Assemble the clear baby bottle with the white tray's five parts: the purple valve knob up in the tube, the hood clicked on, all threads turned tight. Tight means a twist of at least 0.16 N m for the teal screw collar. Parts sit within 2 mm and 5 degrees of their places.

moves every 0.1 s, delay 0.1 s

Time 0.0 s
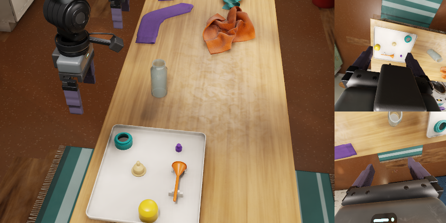C543 R462663532500600500487500401094e546629558 L450647421500600500513500599094e510549389

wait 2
R498500501501498502500
R495500502502495504500
R492501503502491506500
R489501504503488508500
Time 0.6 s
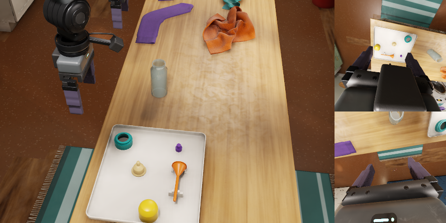C543 R461663532497600502490501400094e546629559 L450647421500600500513500599094e510549389

R487501505505485510500
R485500505507481512500e500502519
R484500505509477514500e501502522
R483499505511474515500e503502523
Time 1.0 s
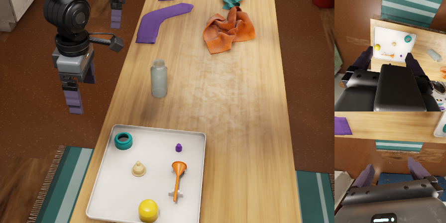C543 R455663534481598507513509401094e547630565 L450647421500600500513500599094e510549389

R484499503513472515500e504502524
R486499501516469516500e505501526
R489499500518466517500e506501528
R492500497521464516500e507500530
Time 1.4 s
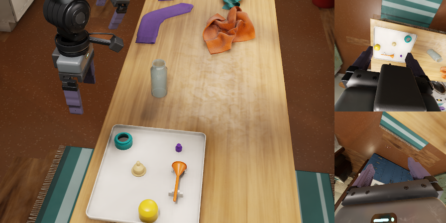C543 R448663536455588512548536420094e548630575 L450647421500600500513500599094e510549389

R497501496523464516500e507498531
R503502493525463516500e509497533
R510504492527462516500e511496533
R516506491528463516500e512495533
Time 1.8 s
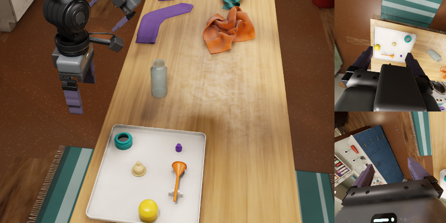C543 R447663534429570508567570474094e552630589 L450647421500600500513500599094e510549389

R523508491529464516500e512493534
R529510492529465516500e512491534
R535510494529466516500e514489533
R540511496528468516500e514488531
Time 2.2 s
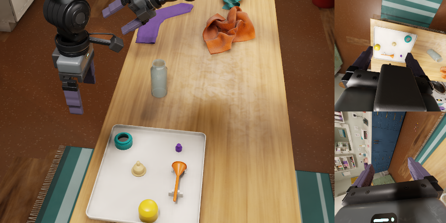C543 R457667530415551490543580542094e557626604 L450647421500600500513500599094e510549389

R544511498526471516500e514487530
R546510501524473516500
R547508503523475516500
R547507506521478515500
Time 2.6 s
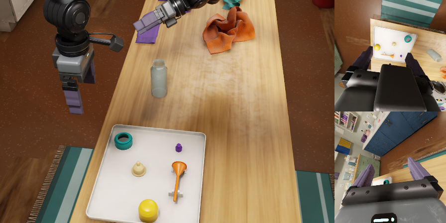C543 R476671529413539469496558581094e564621618 L450647421500600500513500599094e510549389

R546505507518480515500
R543502508516482514500e510485520
R539501508514485513500e508486517
R535499509511488511500e509487514
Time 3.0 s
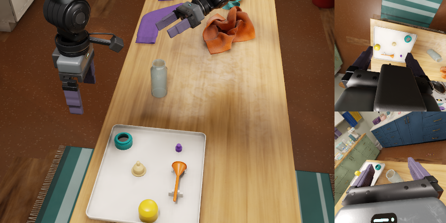C543 R497673531418532452460527587094e570614627 L450647421500600500513500599094e510549389

R531499508509490509500e509489512
R525498507508492508500e507491510
R520498505506493507500e505493507
R514499504504495505500
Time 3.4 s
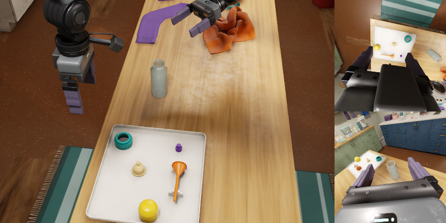C543 R511673535422528444443506582094e574609633 L450647421500600500513500599094e510549389

R508499503502498503500
hold
hold
hold
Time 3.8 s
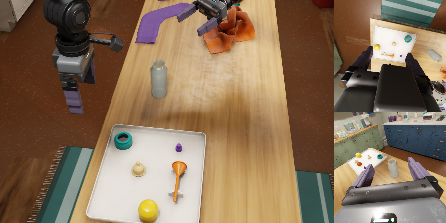C543 R515672536423526442440500580094e576608635 L450647421500600500513500599094e510549389

hold
hold
R500504500e499503500 L500503500e500504500
R500511500e499510500 L500510500e500511500
R500518500e500517500 L500518500e500517500
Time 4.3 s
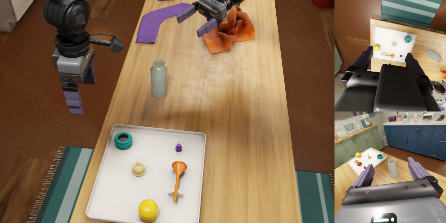C543 R515673536423526442440500580094e576608634 L450648421500600500513500599094e510550389

R501523500e500521499 L500524500e499521501
R500524500e500522499 L500524500e499522501
R500522500e500521500 L500522500e500521500
R500520500e500520501 L500520500e500520500
